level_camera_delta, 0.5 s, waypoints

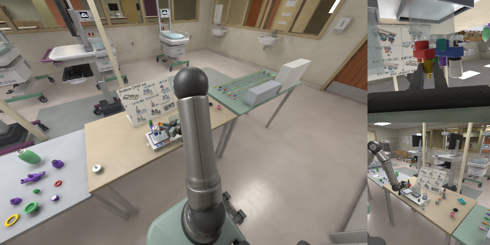R -135 557 549, -85 25 46, -47 0 -88, 17. Base. Camera 705, 0 69 72, 100 0 0

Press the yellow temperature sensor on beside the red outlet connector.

R500513500500500500483 B500500500
